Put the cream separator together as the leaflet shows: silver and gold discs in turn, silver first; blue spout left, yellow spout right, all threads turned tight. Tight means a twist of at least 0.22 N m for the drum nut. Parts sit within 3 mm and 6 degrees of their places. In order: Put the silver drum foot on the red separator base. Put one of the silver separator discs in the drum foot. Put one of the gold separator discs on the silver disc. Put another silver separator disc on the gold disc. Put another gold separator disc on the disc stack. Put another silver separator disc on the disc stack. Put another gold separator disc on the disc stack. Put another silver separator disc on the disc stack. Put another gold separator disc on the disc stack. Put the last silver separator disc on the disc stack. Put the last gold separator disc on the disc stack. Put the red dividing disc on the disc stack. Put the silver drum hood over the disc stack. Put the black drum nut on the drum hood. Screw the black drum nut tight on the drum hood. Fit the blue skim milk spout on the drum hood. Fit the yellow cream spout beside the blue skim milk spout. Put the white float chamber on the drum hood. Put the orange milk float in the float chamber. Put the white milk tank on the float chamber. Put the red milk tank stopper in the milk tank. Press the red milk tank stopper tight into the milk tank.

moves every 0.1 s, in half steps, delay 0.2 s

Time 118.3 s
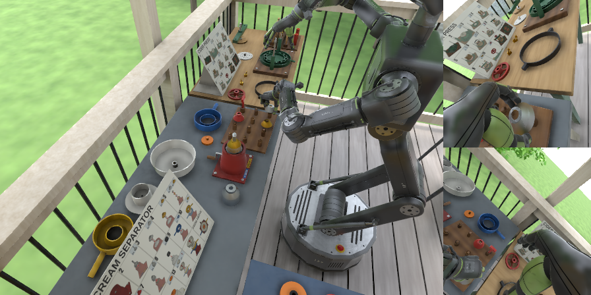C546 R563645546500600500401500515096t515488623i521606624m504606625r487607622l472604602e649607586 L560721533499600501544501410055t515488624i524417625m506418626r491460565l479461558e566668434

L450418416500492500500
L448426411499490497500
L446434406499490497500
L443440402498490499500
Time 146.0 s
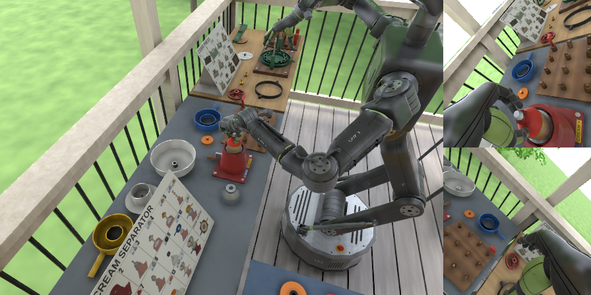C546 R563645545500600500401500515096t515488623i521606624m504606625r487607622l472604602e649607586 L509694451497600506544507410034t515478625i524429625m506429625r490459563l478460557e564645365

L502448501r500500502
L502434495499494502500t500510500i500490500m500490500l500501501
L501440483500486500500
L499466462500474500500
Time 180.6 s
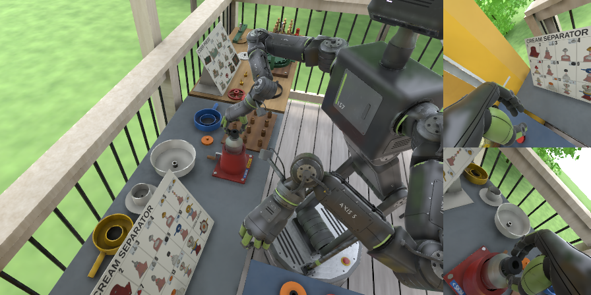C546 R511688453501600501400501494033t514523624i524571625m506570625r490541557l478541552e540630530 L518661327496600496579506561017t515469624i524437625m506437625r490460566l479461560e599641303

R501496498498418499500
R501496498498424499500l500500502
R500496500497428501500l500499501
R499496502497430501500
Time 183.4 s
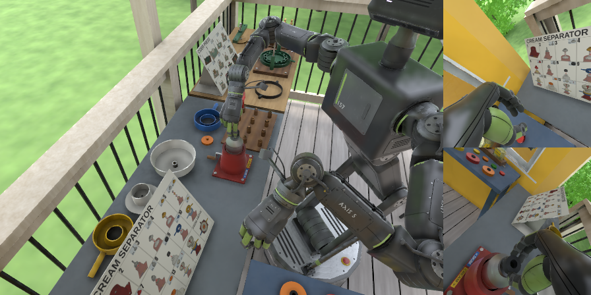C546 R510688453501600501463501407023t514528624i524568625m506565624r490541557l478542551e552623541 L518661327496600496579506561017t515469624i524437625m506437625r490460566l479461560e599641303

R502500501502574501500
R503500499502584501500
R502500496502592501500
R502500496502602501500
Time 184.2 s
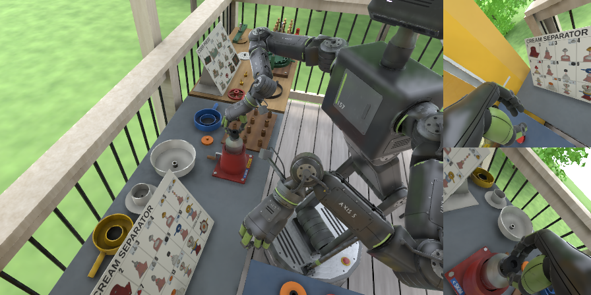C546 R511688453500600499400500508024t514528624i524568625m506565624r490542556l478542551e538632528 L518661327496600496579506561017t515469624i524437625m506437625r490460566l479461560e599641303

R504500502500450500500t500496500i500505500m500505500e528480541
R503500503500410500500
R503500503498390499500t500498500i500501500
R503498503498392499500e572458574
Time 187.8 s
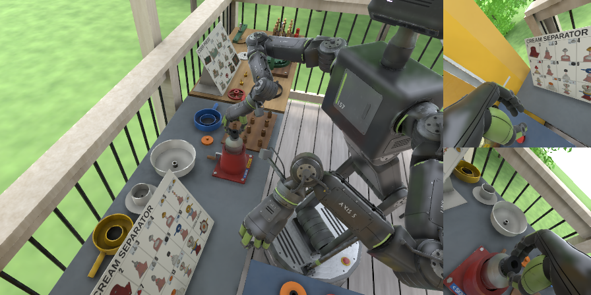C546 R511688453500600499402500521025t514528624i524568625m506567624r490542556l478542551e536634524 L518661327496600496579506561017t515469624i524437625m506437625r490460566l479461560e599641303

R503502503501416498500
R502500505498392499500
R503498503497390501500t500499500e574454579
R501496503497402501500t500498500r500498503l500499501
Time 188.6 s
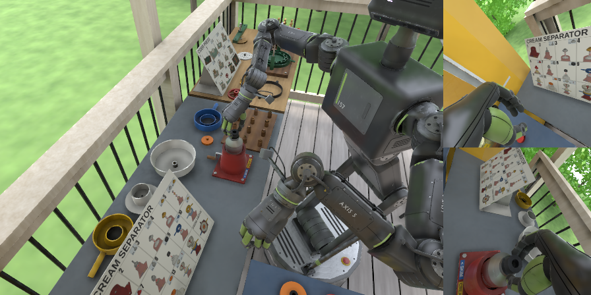C546 R511688453501600501423501436034t514523624i524573625m506571625r490540559l478540552e551625541 L518661327496600496579506561017t515469624i524437625m506437625r490460566l479461560e599641303

R502496501497428501500t501499500r500500502
R500496500497426501500r500500502l500500502
R501496498497426501500r500500502l500500502
R503496499498422499500t500505501i500494500m500494500r500500502l500499503
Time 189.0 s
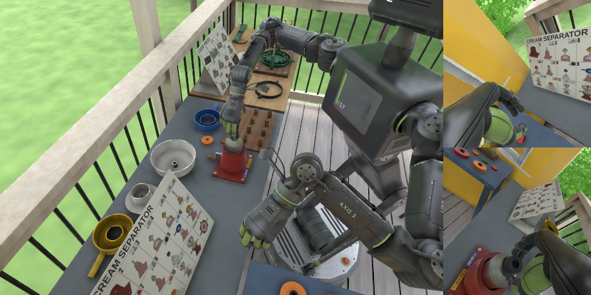C546 R511688453501600501467501406035t515522624i524573625m507572625r490540563l479540556e552624541 L518661327496600496579506561017t515469624i524437625m506437625r490460566l479461560e599641303

R503498499498406499500t500509501i500490500r500500502
R501498498498394499500t500506501i500495500m500494500
R501498498497412501500t500501500i500499500m500498500e447506443
R503496499499440502500t500508497i499496498m500497498r500500499l501500499
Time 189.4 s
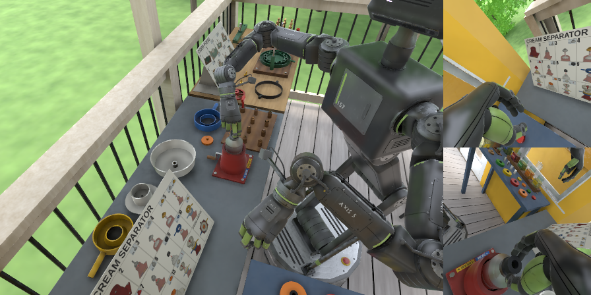C546 R510688454501600501527501404029t515525625i524569626m507569626r490540566l478539559e544627534 L518661327496600496579506561017t515469624i524437625m506437625r490460566l479461560e599641303

R504496502500470500500t501516495i499492497m499494497r500500497l501500497
R504498502500490500500t501517494i499490497m499494497
Rt501513496i499492498m500496498r500500497
Ri499491498m500496499r500500497l501501497
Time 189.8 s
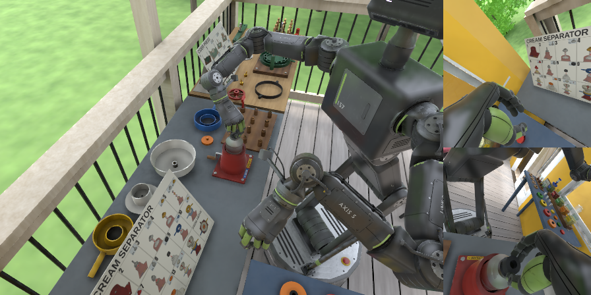C546 R510688453501600500568499427026t515527624i524569625m506566625r490540565l479539558e536628526 L518661327496600496579506561017t515469624i524437625m506437625r490460566l479461560e599641303

hold
Rr500500497
R500496500r500500497l500500498
hold
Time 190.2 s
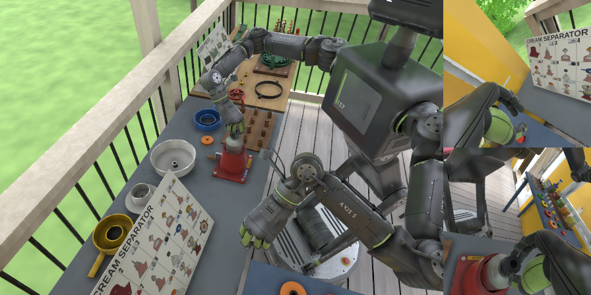C546 R510688453501600500569500427025t515528624i524569625m506565625r490540561l479540555e536628526 L518661327496600496579506561017t515469624i524437625m506437625r490460566l479461560e599641303

hold
Rr500501498l500501498
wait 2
R504496502502538501500r499501499l500501499
R504496502502578501500
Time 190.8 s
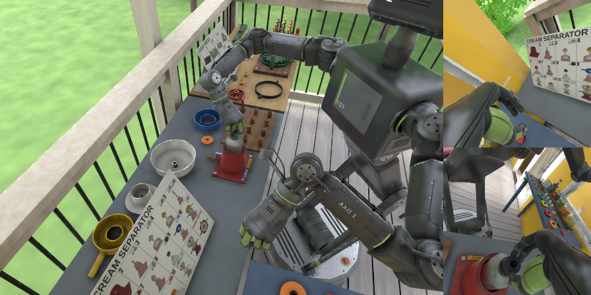C546 R510688453501600500569500427025t515528624i524569625m506565625r490541557l479541551e536628525 L518661327496600496579506561017t515469624i524437625m506437625r490460566l479461560e599641303

R505496504502596501500t502514497i498490498r500501499
R505496502500600500500t503516496i498489497m500494498r500502499
R504496500500592500500t504518495i498488497m500493498
R504498500500582500500t504519495
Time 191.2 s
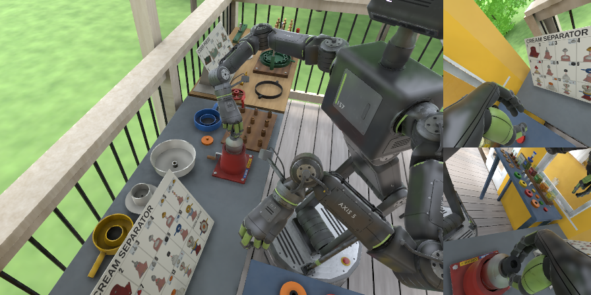C546 R510688453500600501530501404024t513528624i524568625m506566625r490541556l478542551e543627534 L518661327496600496579506561017t515469624i524437625m506437625r490460566l479461560e599641303

R503498499502574501500
R504498500502572501500t505519494
R504498500500570500500
R504498500500570500500
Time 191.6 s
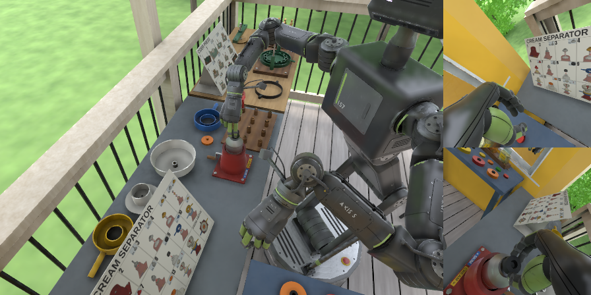C546 R510688453501600501468501405024t513528624i524568625m506565625r490543556l478542551e552625541 L518661327496600496579506561017t515469624i524437625m506437625r490460566l479461560e599641303

R503498499502570501500
R503500499502578501500
R503500499500590500500
R503498497500600500500e436528438
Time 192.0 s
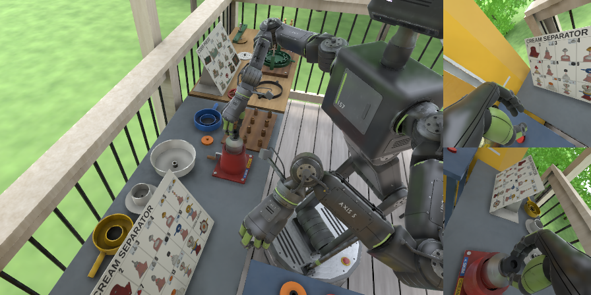C546 R511688453500600501426501433024t514528624i524568625m506565625r490543556l478542551e552626541 L518661327496600496579506561017t515469624i524437625m506437625r490460566l479461560e599641303

R503498497503610499500
R502498496504604500500t503511497i499492498m500496499
R502498496504580500500t501502500i500499500m500499500e442526424
R503498499t500499500i500502500m500502500
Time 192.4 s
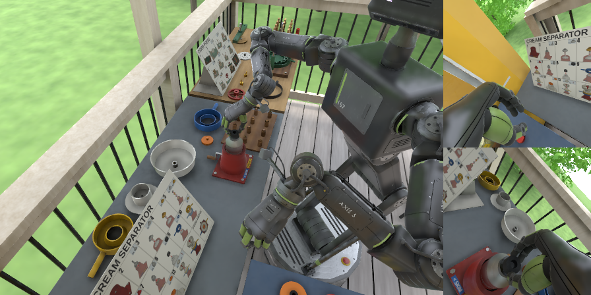C546 R511688453500600499400500499024t514528624i524568625m506565625r490543556l478542551e540632530 L518661327496600496579506561017t515469624i524437625m506437625r490460566l479461560e599641303

R504500502501474498500t500497500i500504500m500504500
R505500504501422498500t501495500i500506500m500506500r500499501l500499501
R504500506500396500500t501495500m500506500r500499502l501497503
R503498503498390499500t501496500i500501500m500504500r500498506l500499504e575460582
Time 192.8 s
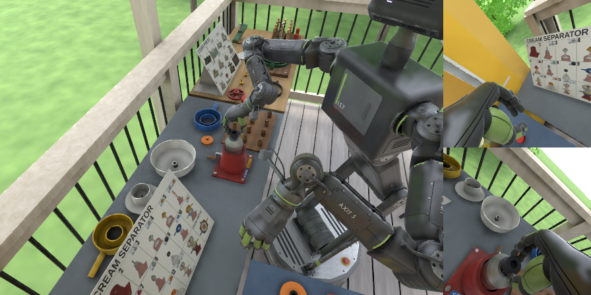C546 R510688452500600500403500525028t513526624i524570625m506567625r490543556l478542550e535634523 L518661327496600496579506561017t515469624i524437625m506437625r490460566l479461560e599641303

R501498503498400499500t501499500m500501500r500499504l500499504
R500498500498412499500l500500506
R502498501498418499500r500498503
R500496500496424500500r500498503e513482510
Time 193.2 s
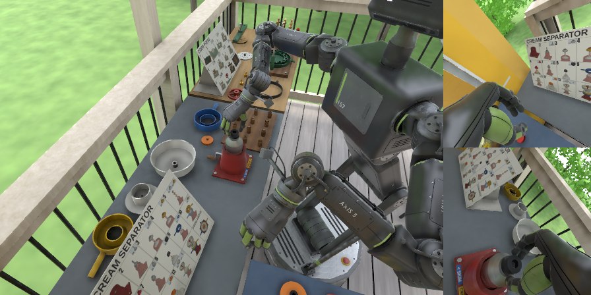C546 R511688453500600501413501451038t514521624i524573625m506573625r490541561l478540554e549627539 L518661327496600496579506561017t515469624i524437625m506437625r490460566l479461560e599641303

R500496500496430500500r500499503
R499496502498430499500r500500502
R502498501500428500500l501500501
R501496498497424501500r500501501
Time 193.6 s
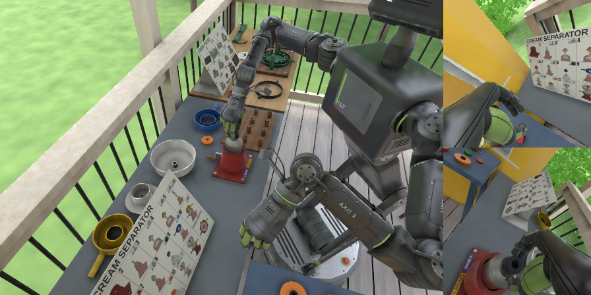C546 R511688453501600500453501412037t515521624i524573625m506573625r490539564l478539559e552624542 L518661327496600496579506561017t515469624i524437625m506437625r490460566l479461560e599641303

R501496498497424501500t500503500i499496500m500497500r500501501
R501498498498410499500t500502500i499497500m500498500
R503498499498394499500t501507499i499496499m500497499l500500499
R501496498497408501500t501513497i499494498m500495498r500500497l500500497
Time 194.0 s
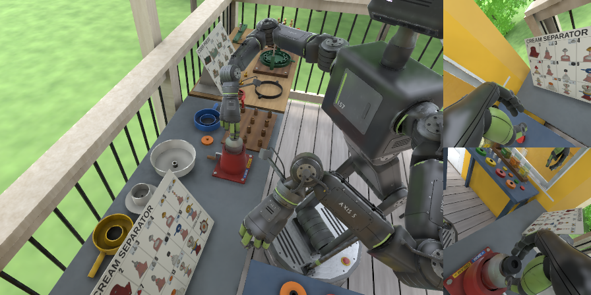C546 R510688454500600501505501400036t515522624i524572625m506572625r490540565l479539560e547625538 L518661327496600496579506561017t515469624i524437625m506437625r490460566l479461560e599641303

R501496498499438502500t502520495i499490498m500491497
R504498502500496500500r500500497
R505498502502554501500i499490498m500492498r500500497l501501498
R505498504502588501500t501516495i499489497l501501498
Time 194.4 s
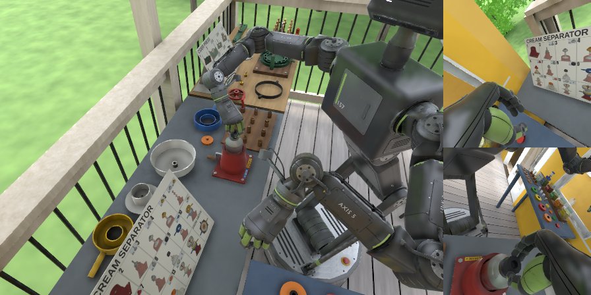C546 R510688453501600500563500423026t516528623i523570625m506568624r490540563l479539557e537628527 L518661327496600496579506561017t515469624i524437625m506437625r490460566l479461560e599641303

R504498502502598501500t502517495m500492498r500500497l501501498
R504500502500594500500t503517495r500500497l500500498
R503500499500584500500
R503500499500576500500t504517495r500501497l500500498
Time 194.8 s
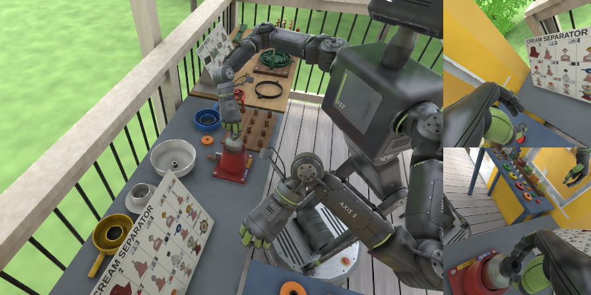C546 R510688454500600501516501401025t514528624i524568625m506568624r490540561l479540555e546627536 L518661327496600496579506561017t515469624i524437625m506437625r490460566l479461560e599641303

R504500500502572501500
R504500500502570501500t504517495l500501498
R504500500500570500500
R504500500500570500500t505517495r499501499
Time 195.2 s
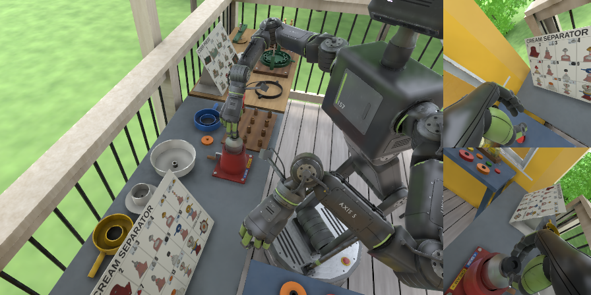C546 R510688453500600501459501409025t514528624i524568625m506567624r491541557l479540553e553625542 L518661327496600496579506561017t515469624i524437625m506437625r490460566l479461560e599641303

R503502499502578501500
R503502499502588501500
R503502499501596498500i498490498r500502499l500501499
R501502498503608499500e423538422
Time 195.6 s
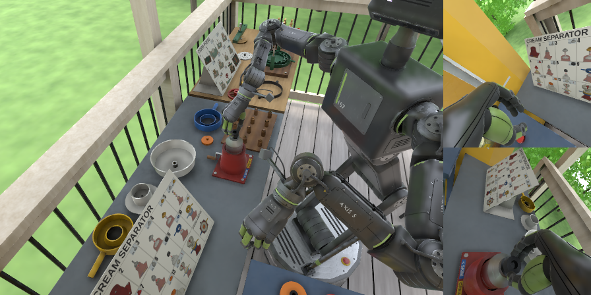C546 R511688453500600500418500443025t515528624i524568625m506567624r490542556l478541552e551627540 L518661327496600496579506561017t515469624i524437625m506437625r490460566l479461560e599641303

R501500498503608499500t502512497i499493499m500495499r500501500
R501500498504586502500t500504499i500498499m500499499r500499500l500499501
R503500499504548500500t500499500i500501500m500501500
R504502502503488499500t500497500i500503500m500503500r500499500e503492508
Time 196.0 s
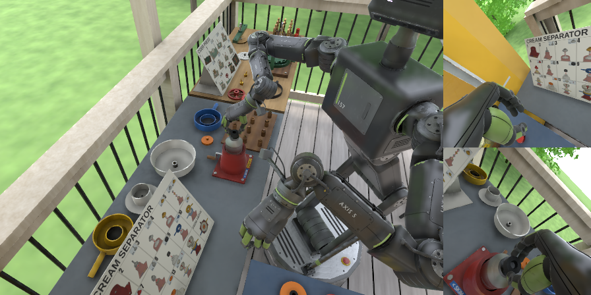C546 R510688453500600499401500515025t515528624i524568625m506567624r490543556l478542551e537635526 L518661327496600496579506561017t515469624i524437625m506437625r490460566l479461560e599641303

R503502503501432498500i500503500m500503500
R505500504498398499500
R503498503498388499500i500500499
R501496503498398499500i500499500e562458563
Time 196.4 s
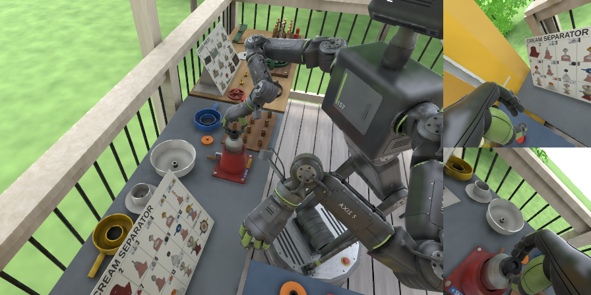C546 R510688452500600501401500512031t515525624i524571625m506570625r490542556l478541552e537634526 L518661327496600496579506561017t515469624i524437625m506437625r490460566l479461560e599641303

R500496500498410499500t500498500i500500501r500499502l501500502
R500496500497416501500
R500498500496424500500i500499500
R500496500496428498500r500500502l500499501
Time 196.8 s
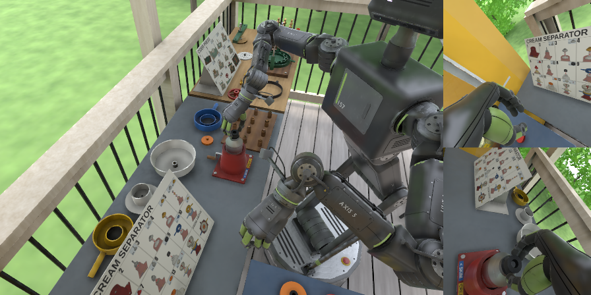C546 R511688453501600502419502441032t515524624i524572625m506571624r490542556l478541552e550627540 L518661327496600496579506561017t515469624i524437625m506437625r490460566l479461560e599641303

R500496500498430499500i500500499l500499501
R500496500497426501500m500501501r500500502l500499502
R500496500497424501500r500500502
R503496499497422501500t500501501i500499501m500499501r500499507l501499505
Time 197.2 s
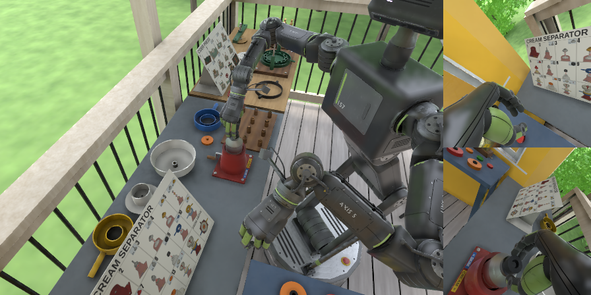C546 R511689453501600501462501408034t515523624i524571625m506571624r490541559l478540554e552625541 L518661327496600496579506561017t515469624i524437625m506437625r490460566l479461560e599641303

R503496499497410501500t500504500i500501500m500495500
R501496498500394500500t500504500r500500504
R501498498498404499500t500505500m500499500e442512439
R501498498498430499500
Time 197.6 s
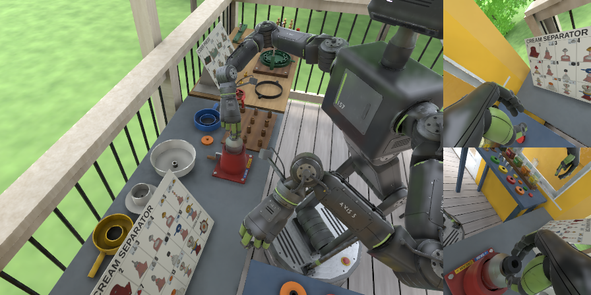C546 R510688454501600500521500402033t515524624i524572625m506570626r490540565l479539558e545627535 L518661327496600496579506561017t515469624i524437625m506437625r490460566l479461560e599641303

R504498502499462502500t500503500i500501500m500502500
Rt500500499m500498500
R504498502t501506498i499497500m500494498r500500499l500500499
Rt501513496i499493499m500491497r500500497l500500497
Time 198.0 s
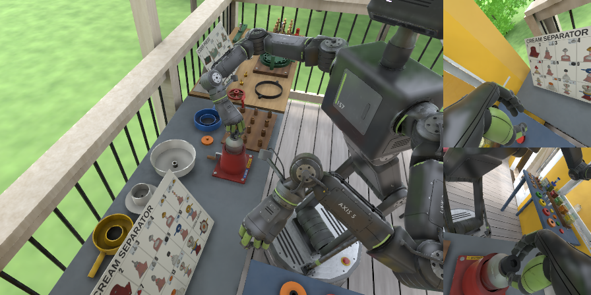C546 R510688453501600500568499427029t515527624i524573625m506570626r490540566l479539559e536629526 L518661327496600496579506561017t515469624i524437625m506437625r490460566l479461560e599641303

Rt501518496i499492499m500491497
Rt501517495r500500497
R503498499500512500500t500512497i499495499m500494498r500500497l501501498
R504498502502546501500t500511497l501501498
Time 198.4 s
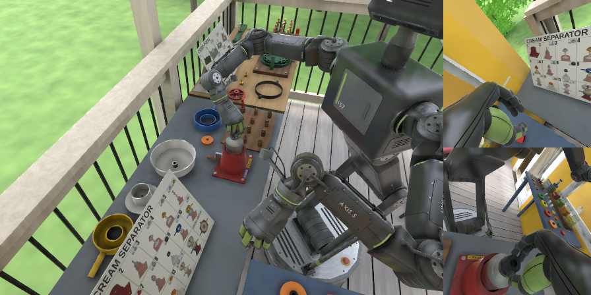C546 R510688453501600500568500427026t515529624i524572625m506567625r490540563l479539557e536629526 L518661327496600496579506561017t515469624i524437625m506437625r490460566l479461560e599641303

R505498502502578501500r500500497l501501498
R505498502500594500500t502512497i499494499m500494498r500500497l500500498
R504498502500598500500t504514496i499493499m500493498l500500498e552482550
R504498500500590500500t504516495i499492498m500492497r499501497l500500498
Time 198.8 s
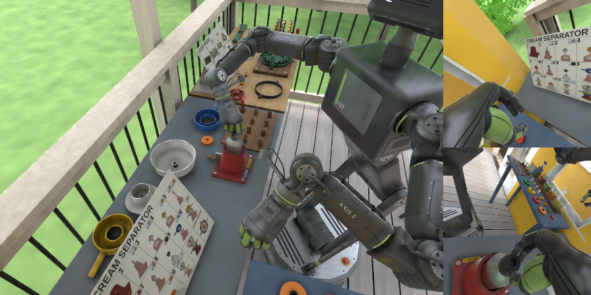C546 R510688453500600501543501410024t513530623i524572625m506566625r491540561l479540555e541628532 L518661327496600496579506561017t515469624i524437625m506437625r490460566l479461560e599641303

R503498499500580500500l500501498
R503500499502572501500t504517495i499490498m500491497
R504500500502570501500t504515496i499492499m500493498r500501499l500501499
R505500498500570500500t504517495i499491499m500492498r500502499l500501499
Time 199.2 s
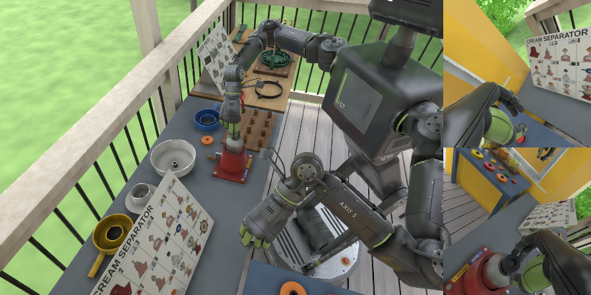C546 R510688454501600501478501402023t514531623i524571625m506566624r490541557l479540552e551625540 L518661327496600496579506561017t515469624i524437625m506437625r490460566l479461560e599641303

R504500500500572500500i499491498
R503500499500572500500
R503500499500580500500
R503502499503592499500
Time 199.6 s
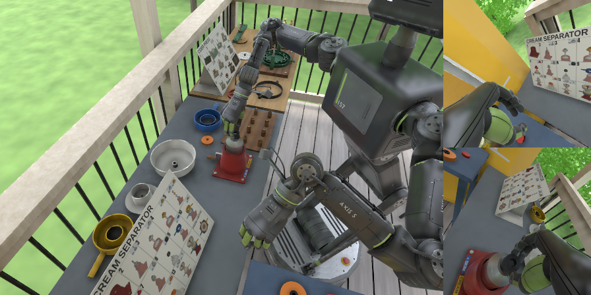C546 R511688453500600500433500426023t514531624i524571625m506566625r490542556l478542551e553626542 L518661327496600496579506561017t515469624i524437625m506437625r490460566l479461560e599641303

R502502496503602499500
R502500496503610499500e419538411
R501500498502602501500t502509498i499496499m500496499
R501500498504576502500t501500500i500501500m500500501
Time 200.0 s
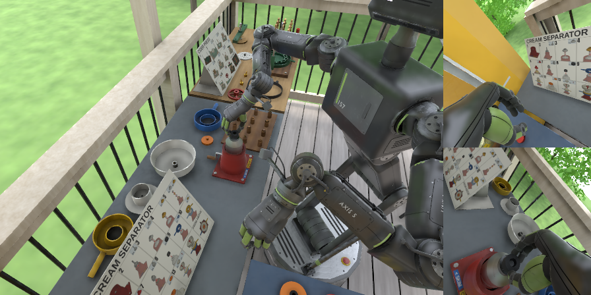C546 R511688453500600500402500482023t514530624i524570625m506565625r490543556l478542551e544632534 L518661327496600496579506561017t515469624i524437625m506437625r490460566l479461560e599641303

R503500499503524499500t500498500i500502500m500502500
R502502501503462499500t501496500i500504500m500504500
R502502505501416498500i500504500m500504499
R504500506499392497500i500502500e572454589
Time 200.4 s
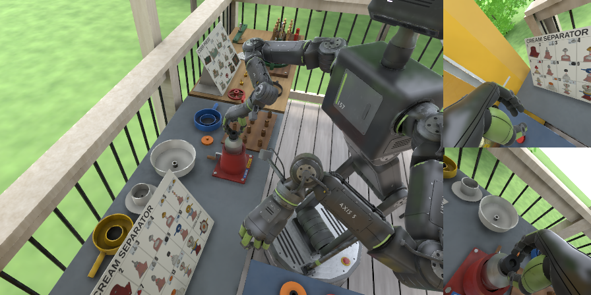C546 R511688452500600500406500533026t513529624i524572625m506566626r490543556l478542551e534637521 L518661327496600496579506561017t515469624i524437625m506437625r490460566l479461560e599641303

R503496503498390499500i500497500
R501496503497404501500i500496500
R500498500497412501500t500499500m500501500
R500496500498420499500m500501500e520476518
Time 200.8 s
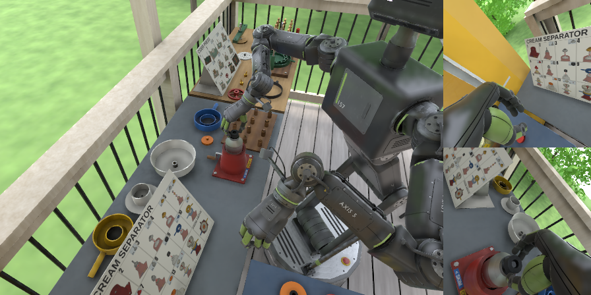C546 R511689453501600501407501464032t514525624i524574625m506570625r490543556l478542551e547629537 L518660327496600496579506561017t515469624i524437625m506437625r490460566l479461560e599641303

R500496500498426499500
R500496500497430501500
R499496502497430501500t500498500r500498503l500499501
R500496500498426499500i500501500r500498506l501498505
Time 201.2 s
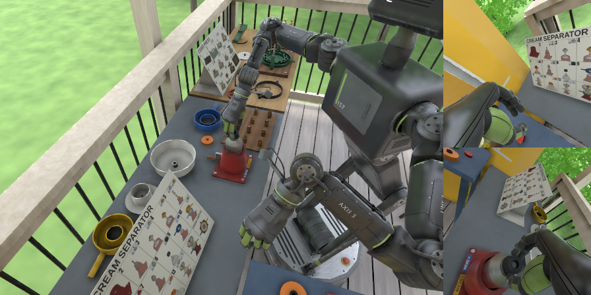C546 R511689453501600501444502417032t514525624i524571625m506571625r490543556l478542551e552625541 L518661327496600496579506561017t515469624i524437625m506437625r490460566l479461560e599642303

R503496499498422499500t501498500m500501500l500498504
R503498499497418501500t501504500m500494500r500499508l501498507
R501498498497404501500i499501500m500491500
R501496498498394499500m500496500
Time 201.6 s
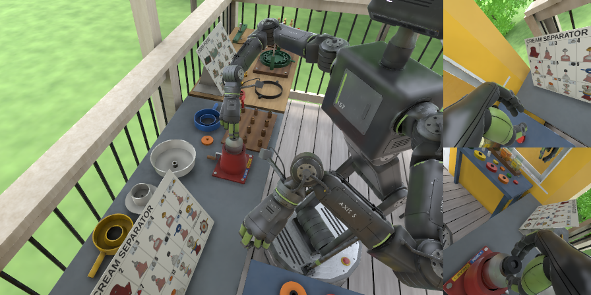C546 R510689454501600501495501400034t514523624i524572625m506572625r490541561l478540555e549625539 L518661327496600496579506561017t515469624i524437625m506437625r490460566l479461560e599641303

R503496499498414499500t500503500m500503500r500500501
R503498499500452500500t500503499i500498500m500499499
R504498502502514501500t501509497i500495499m500494498r500500497l500501498
R505498502502568501500t501508498l501500497
